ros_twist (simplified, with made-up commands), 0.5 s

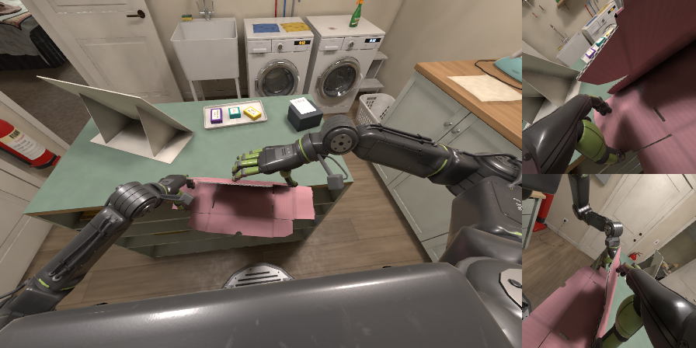R 343 -47 994, 4 25 -97, 8 96 25, 96, tips 16 -37 105, 21 130 107, 4 130 108, -13 131 105, -31 125 83. L 395 214 867, 2 -2 -100, -99 13 -2, 73, tips 15 -4 125, 24 -89 125, 7 -94 126, -10 -40 66, -21 -39 59. Base. Head -6 55. Camera 89 -9 1402, 57 -6 -82, -11 -99 0

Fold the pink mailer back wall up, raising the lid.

right_twist: {linear: {x: 0.002, y: 0.000, z: 0.001}, angular: {x: 0.00, y: 0.00, z: 0.00}}
right_gripper: {position: 0.096}
right_thumb: {thumb_x: -0.002, thumb_y: 0.006, thumb_z: 0.006}
right_index: {index_x: 0.000, index_y: -0.007, index_z: 0.007}
right_middle: {middle_x: 0.000, middle_y: -0.007, middle_z: 0.007}
right_ring: {ring_x: 0.000, ring_y: -0.008, ring_z: 0.007}
right_little: {little_x: 0.001, little_y: -0.004, little_z: 0.005}
left_twist: {linear: {x: 0.001, y: 0.000, z: 0.000}, angular: {x: 0.00, y: 0.00, z: 0.00}}
left_gripper: {position: 0.071}
left_thumb: {thumb_x: -0.001, thumb_y: -0.001, thumb_z: -0.002}
left_index: {index_x: 0.000, index_y: 0.000, index_z: 0.000}
left_middle: {middle_x: -0.001, middle_y: 0.014, middle_z: -0.001}
left_ring: {ring_x: 0.000, ring_y: 0.000, ring_z: 0.000}
left_little: {little_x: 0.000, little_y: 0.000, little_z: 0.000}
cmd_vel: {linear: {x: 0.000, y: 0.000}, angular: {z: 0.000}}
head: {pan: 0.00, tilt: 0.00}
